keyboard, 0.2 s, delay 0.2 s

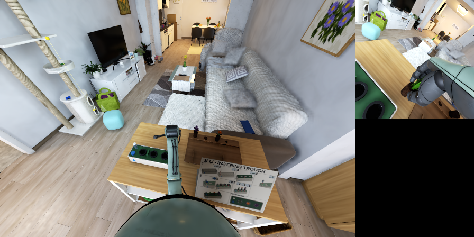R -52 724 523, 1 100 0, -4 0 100, 26, tips 20 33 149, 31 78 150, 8 78 150, -14 51 67. Base. Camera 930, 0 70 71, 100 0 0

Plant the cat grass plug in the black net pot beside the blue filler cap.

> a48 r1 s11 x15
